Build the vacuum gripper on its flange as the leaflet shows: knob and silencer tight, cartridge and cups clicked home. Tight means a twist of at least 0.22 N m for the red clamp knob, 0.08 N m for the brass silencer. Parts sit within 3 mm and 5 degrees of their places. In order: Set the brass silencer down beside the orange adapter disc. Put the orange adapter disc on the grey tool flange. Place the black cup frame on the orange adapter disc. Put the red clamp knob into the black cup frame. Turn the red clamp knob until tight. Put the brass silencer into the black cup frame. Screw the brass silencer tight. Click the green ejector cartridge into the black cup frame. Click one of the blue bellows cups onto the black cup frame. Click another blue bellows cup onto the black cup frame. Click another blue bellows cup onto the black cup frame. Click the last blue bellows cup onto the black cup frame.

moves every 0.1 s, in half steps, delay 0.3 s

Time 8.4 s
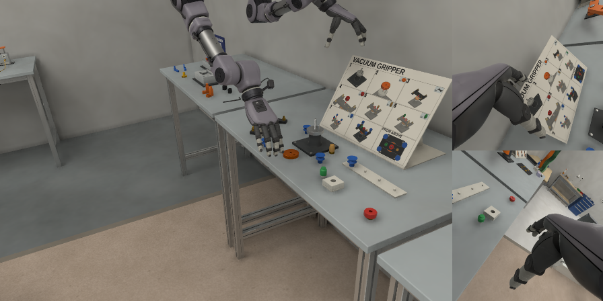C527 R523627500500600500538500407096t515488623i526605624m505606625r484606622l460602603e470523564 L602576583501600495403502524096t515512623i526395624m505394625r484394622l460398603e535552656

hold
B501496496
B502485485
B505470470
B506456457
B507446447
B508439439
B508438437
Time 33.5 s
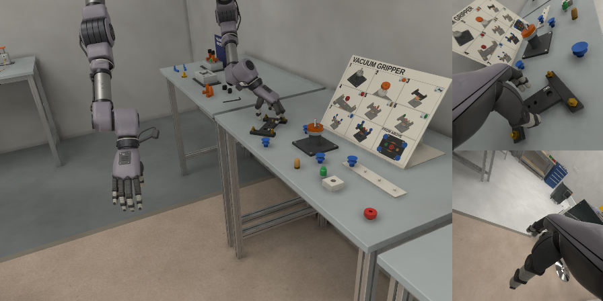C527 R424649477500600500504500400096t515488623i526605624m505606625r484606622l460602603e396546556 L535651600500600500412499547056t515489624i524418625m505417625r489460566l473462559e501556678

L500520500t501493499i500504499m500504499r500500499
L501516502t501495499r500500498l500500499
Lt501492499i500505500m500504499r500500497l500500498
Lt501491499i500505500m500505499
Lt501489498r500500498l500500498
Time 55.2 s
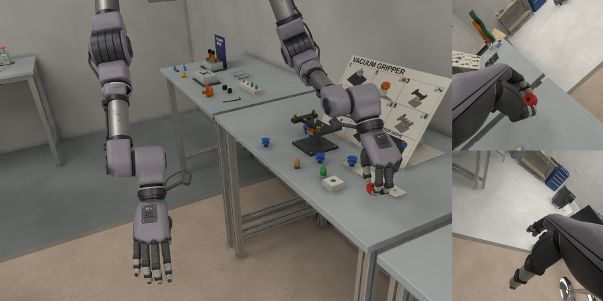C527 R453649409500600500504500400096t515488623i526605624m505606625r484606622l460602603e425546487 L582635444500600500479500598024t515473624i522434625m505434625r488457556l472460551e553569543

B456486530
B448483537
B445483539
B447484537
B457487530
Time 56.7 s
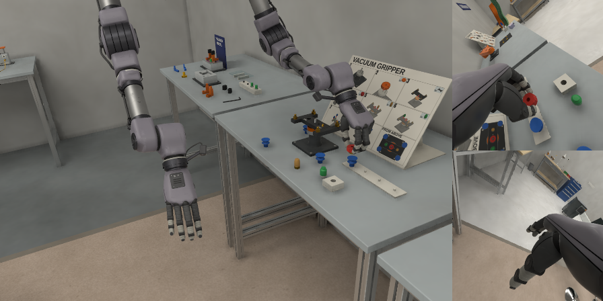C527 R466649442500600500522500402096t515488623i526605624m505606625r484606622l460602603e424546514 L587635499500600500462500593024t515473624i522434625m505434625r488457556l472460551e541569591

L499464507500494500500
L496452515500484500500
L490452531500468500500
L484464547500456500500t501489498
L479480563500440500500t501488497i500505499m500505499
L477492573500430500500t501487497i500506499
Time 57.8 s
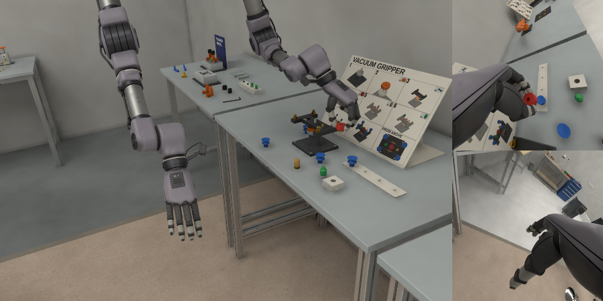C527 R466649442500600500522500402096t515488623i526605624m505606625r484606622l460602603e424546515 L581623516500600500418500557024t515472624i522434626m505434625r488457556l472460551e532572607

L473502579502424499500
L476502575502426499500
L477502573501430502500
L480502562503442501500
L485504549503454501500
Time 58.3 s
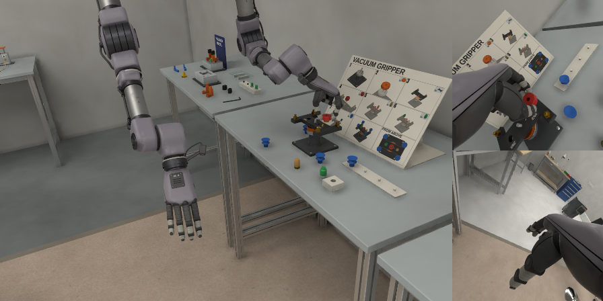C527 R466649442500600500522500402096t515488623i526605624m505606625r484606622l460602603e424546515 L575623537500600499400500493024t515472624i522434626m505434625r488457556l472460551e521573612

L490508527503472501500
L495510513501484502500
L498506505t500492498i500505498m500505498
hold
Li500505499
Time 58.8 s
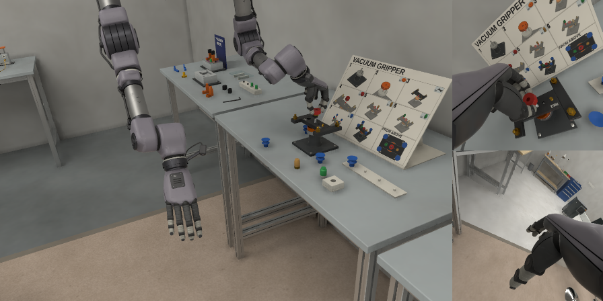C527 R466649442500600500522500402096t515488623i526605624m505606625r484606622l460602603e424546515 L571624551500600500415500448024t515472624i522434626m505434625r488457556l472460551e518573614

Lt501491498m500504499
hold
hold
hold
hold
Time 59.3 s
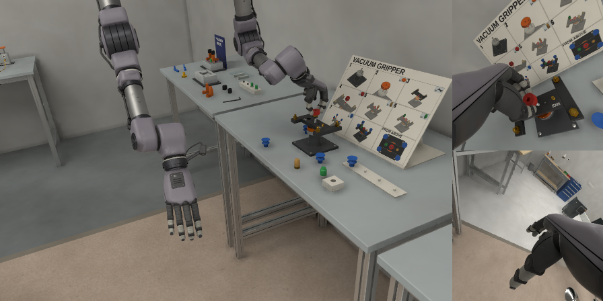C527 R466649442500600500522500402096t515488623i526605624m505606625r484606622l460602603e424546515 L571625552500600500416500446024t514473624i522434626m505434625r488457556l472460551e518573614

hold
L501500497
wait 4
L500502500502500499500
L499506498504500498500
L499506498506500499500
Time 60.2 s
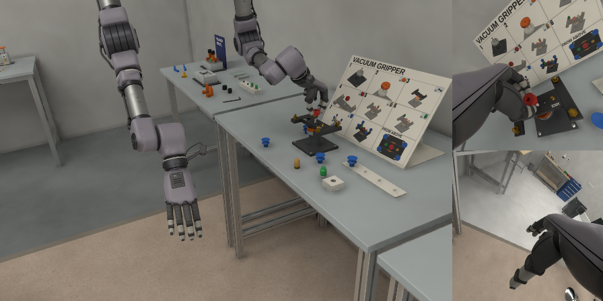C527 R466649442500600500522500402096t515488623i526605624m505606625r484606622l460602603e424546515 L571625551500600500416500446024t514473624i522434626m505434625r488457556l472460551e518573613

L499506498
L500506500
L500506500502500499500
L500506500
L500506500
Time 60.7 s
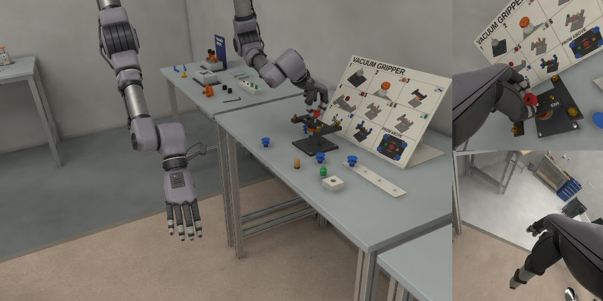C527 R466649442500600500522500402096t515488623i526605624m505606625r484606622l460602603e424546515 L571626551500600503416502446024t514473624i522434626m505434625r488457556l472460551e518574611

L500506500
L500506500
L502506499
L502506499
L502508499
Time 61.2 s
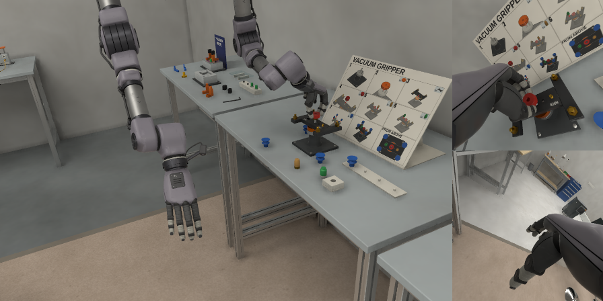C527 R466649442500600500522500402096t515488623i526605624m505606625r484606622l460602603e424546515 L571628551501600504416503446024t514473624i522434626m505434625r488457556l472460551e517574611

L500508500
L500506500
L500504500t503491498m500505498
Lt503489498m500506498
L500500500t503487497i500506499m500507498
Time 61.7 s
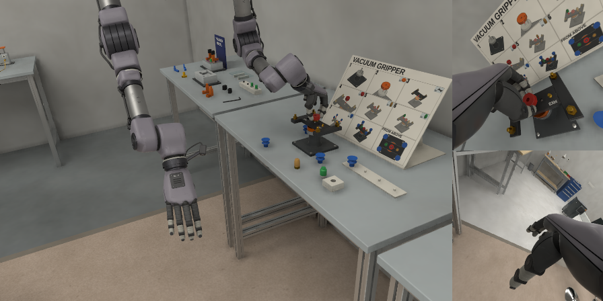C527 R466649442500600500522500402096t515488623i526605624m505606625r484606622l460602603e424546515 L571630551501600504416503446024t514473624i522434626m505434625r488457556l472460551e517574611

Li500506498m500506498
L501500497
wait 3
L501500497500504500500
L501500497500508500500t503482495i499509498m500509496
L501500497500516500500t503480494i499510498m500510496
L501500497498526501500t503479493i499511497m500511495
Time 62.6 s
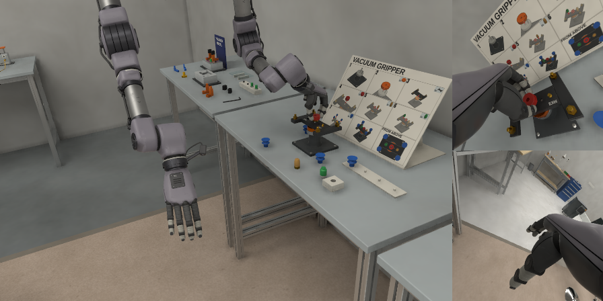C527 R466649442500600500522500402096t515488623i526605624m505606625r484606622l460602603e424546515 L571630551501600504416503447024t515473624i522434625m505434625r488457556l472460551e517574611

L501500497498550501500m500511496
L501500497499572498500
L499500498499590498500t503479494
L499500498498602501500
L499500498498606501500
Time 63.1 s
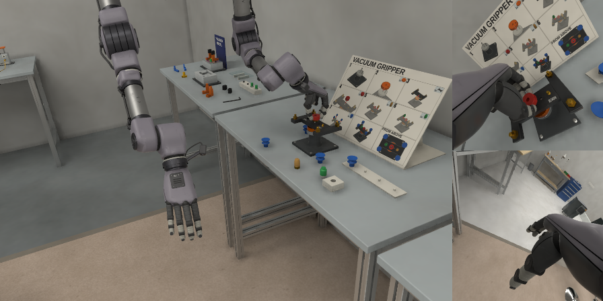C527 R466649442500600500522500402096t515488623i526605624m505606625r484606622l460602603e424546515 L571630551501600504404502471023t515472624i522435625m505435625r488457556l472460551e516572620

L499500498497606499500
L500500500497604499500
L500500500498606501500
L500500500499608503500
L500500500499604503500
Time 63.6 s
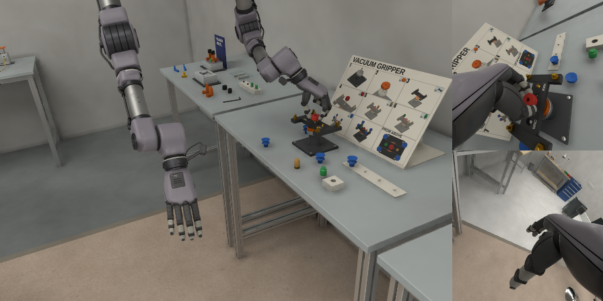C527 R466649443500600500522500402096t515488623i526605624m505606625r484606622l460602603e424546515 L571630551504600502418502557023t515473624i522435625m505435625r488457556l472460551e527562642

L502500499498596501500
L502500499498592501500
L502500499499590503500
L503500501501590502500
L503502501501590502500t500478493i499509497m500509496
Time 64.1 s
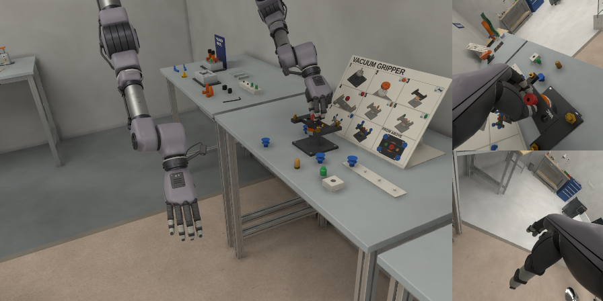C527 R466649442500600500522500402096t515488623i526605624m505606625r484606622l460602603e424546515 L571630552504600498495502600023t516473624i522435625m505436625r488457556l472460551e554547648

L502500499501596502500
L504500498501604502500
L504500498501608502500
L503498496502608504500
L503500496504606503500
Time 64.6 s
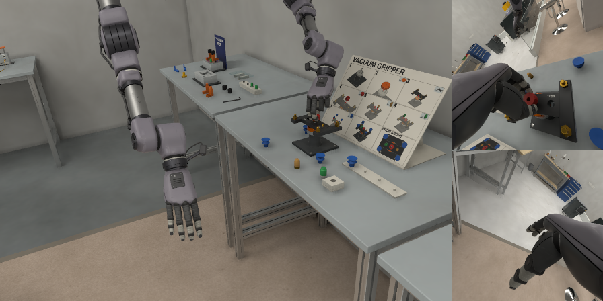C527 R466649442500600500522500402096t515488623i526605624m505606625r484606622l460602603e424546515 L571630552502600496570502572023t516472624i522434625m505435625r488457556l472460551e572540634

L503500496503608501500
L503500496502608499500
L503498496502594499500
L501498497504558500500t499481494i499512497m500511496
L501498497
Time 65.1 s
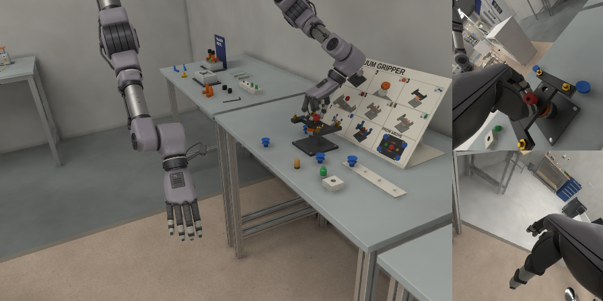C527 R466649442500600500522500402096t515488623i526605624m505606625r484606622l460602603e424546515 L571630552497600496599502486023t516471624i522433625m505434625r488457556l472460551e564556613

hold
hold
L501498497502496499500t500487496i500508498m500508497
L501498497502492499500t500497499i500502499m500502499
L501498497500484500500t500501500i500499500m500499500
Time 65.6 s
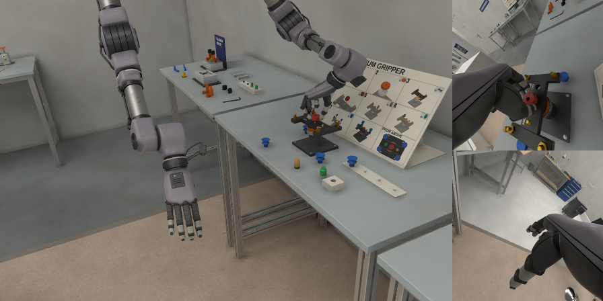C527 R466649442500600500522500402096t515488623i526605624m505606625r484606622l460602603e424546515 L571630552496600498588502453023t515471624i522433625m505434625r488457556l472460551e559561606

L499500498500474500500
L499500498503450496500t500501500i500499500
L497500499505426496500t500501500m500499500
L498498501505408496500t500504500i500497500m500497500
L499498503504398498500t500506500i500496500m500495500r500502504l500501503
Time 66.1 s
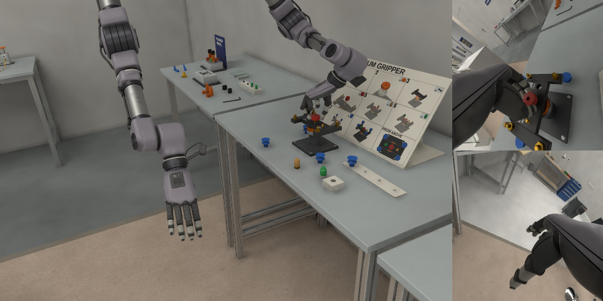C527 R466649442500600500522500402096t515488623i526605624m505606625r484606622l460602603e424546515 L571630551497600498593502462026t515473624i522431626m505432626r488457556l472460551e561559608

L499500503500392500500r500503506l500501504
L499500503498388501500i500499500m500498500r500502508l500501505
L496500502498390501500i500501500l500501505
L496500502498392501500r500500504
L496502500498396501500l500501503
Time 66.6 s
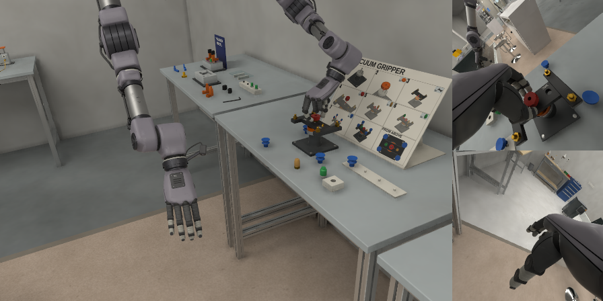C527 R466649442500600500522500402096t515488623i526605624m505606625r484606622l460602603e424546515 L571630551501600501587499549037t515479624i523427626m505427626r489460560l473461554e571544630

L496500500496402502500
L497500499497406499500r500500501
L498500501499402498500
L497502499499398498500
L499502498499396498500
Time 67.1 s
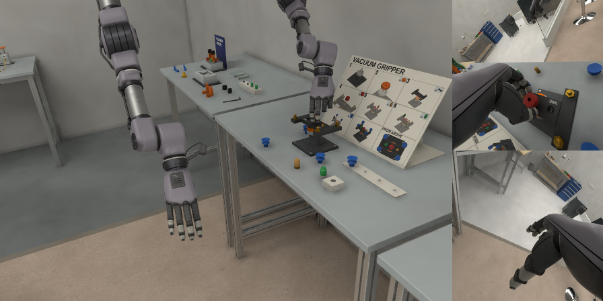C527 R466649442500600500522500402096t515488623i526605624m505606625r484606622l460602603e424546515 L571629551499600501515500599037t515479624i523428626m505427626r489460565l473462559e559545646

L499502498501392497500
L502500499501390497500
L501500497501388497500
L502500499501388497500
L500502500501388497500
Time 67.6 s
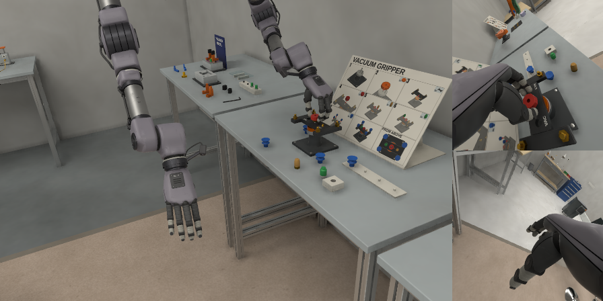C527 R466649442500600500522500402096t515488623i526605624m505606625r484606622l460602603e424546515 L571630551499600500432499573037t515479624i523428626m505427626r489460566l473463560e530561643

L500500500502390499500
L500500500502388499500
L502500499504388498500
L501500502504392500500
L501498502503390501500
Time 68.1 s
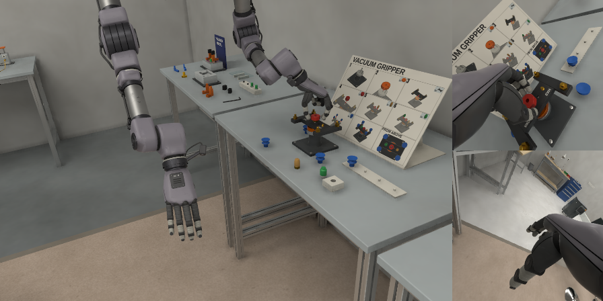C527 R465649442500600500522500402096t515488623i526605624m505606625r484606622l460602603e424546515 L571630551499600498401499486037t515479624i523428626m505427626r489460566l473463560e517572621

L501498502504412500500
L500498500504452500500
hold
hold
hold
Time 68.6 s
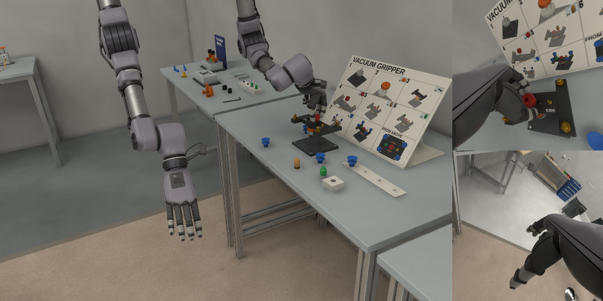C527 R466649442500600500522500402096t515488623i526605624m505606625r484606622l460602603e424546515 L572630551500600499445499416037t515479624i523428626m505427626r489460566l473463560e523574603

hold
hold
L499500503
hold
L499500503
hold
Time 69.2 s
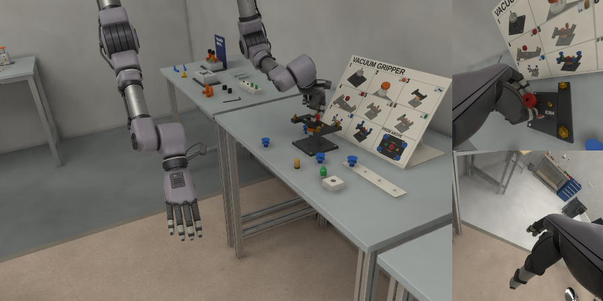C527 R466649442500600500522500402096t515488623i526605624m505606625r484606622l460602603e424546515 L571630551500600500447500415037t515479624i523428626m505427626r489460566l473463560e523574603

hold
L500500500500502500500t500498501i500504500m500504500
L500500500500508500500t500494501i499506500m500506500
L500500500500516500500t500496501i499506500m500506500
L500500500500526500500t500494500i499506500m500506500
L499500498500550500500t500497499i500502499m500502499
L499500498500574500500t501490497i500505498m500505498r500500499l500500499
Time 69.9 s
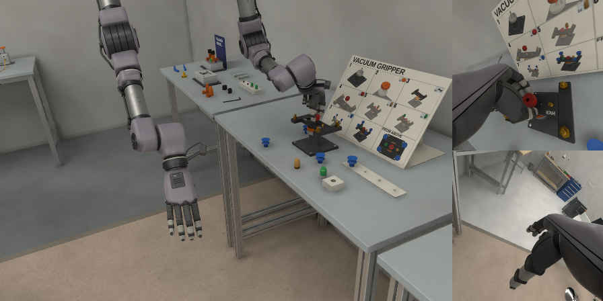C527 R466649442500600500522500402096t515488623i526605624m505606625r484606622l460602603e424546515 L571630551500600500444500417029t515476625i522432626m505432626r489460566l473463560e522574604

L497500499498592501500t502482495i499509497m500508496r500500497l500500497
L498500501497602499500t502479494i499511497m500510496
L498500501497608499500t501480494m500510496r500500497l500500497
L498500501499608498500t501479493i499511497m500510496r500500497l500500498
L501498502499608498500l500500498
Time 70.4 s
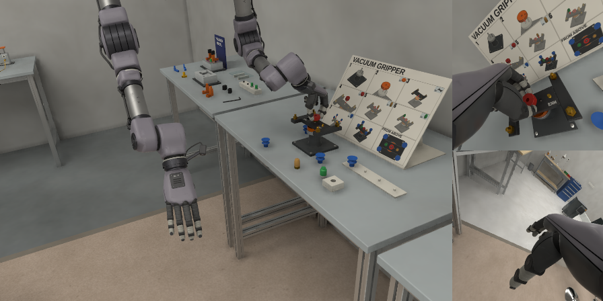C527 R466649442500600500522500402096t515488623i526605624m505606625r484606622l460602603e424546515 L571630551499600500408499462024t515472624i522434625m505434625r489460564l473462558e517572619

L501498502498610501500r500500497l500500498
L501498502498610501500
L501498502498608501500r500499497l500499498
L501500502498608501500
L504498503498608501500
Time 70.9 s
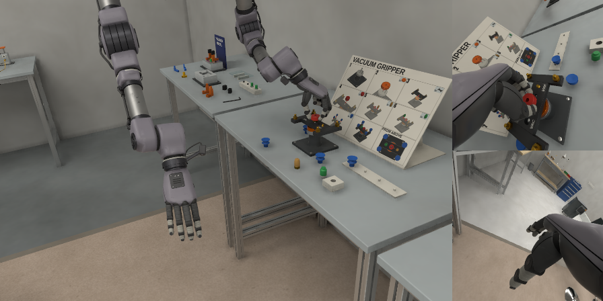C527 R465649442500600500522500402096t515488623i526605624m505606625r484606622l460602603e424546515 L570630551500600501415499553023t515472624i522435625m505434625r489460560l473462554e527562642

L503498501498604501500t500479494r500499498l500499498
L504500500501596502500
L504500500501596502500
L504500500501596502500
L504500500501598502500
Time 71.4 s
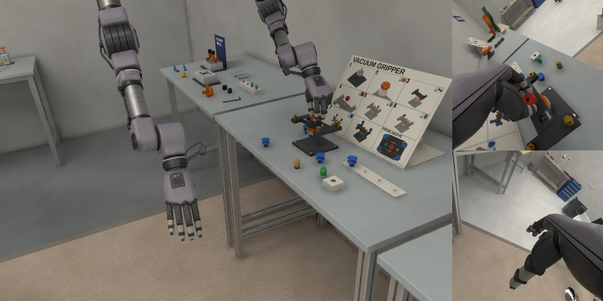C527 R465649442500600500522500402096t515488623i526605624m505606625r484606622l460602603e424546515 L570630552501600500483500599023t516472624i522435625m505434625r488459557l473461552e549550648

L506500499501604502500
L505498497499608503500
L505498497499610503500
L505498496501608502500
L505498496501610502500
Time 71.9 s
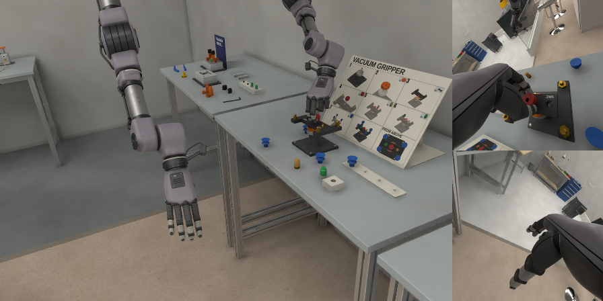C527 R466649442500600500522500402096t515488623i526605624m505606625r484606622l460602603e424546515 L570630552501600500571499570023t515472624i522435625m505434625r488458556l472461551e571542633

L502500495503610501500
L502500495502610499500
L501498493502590499500
L499498494503548501500
hold
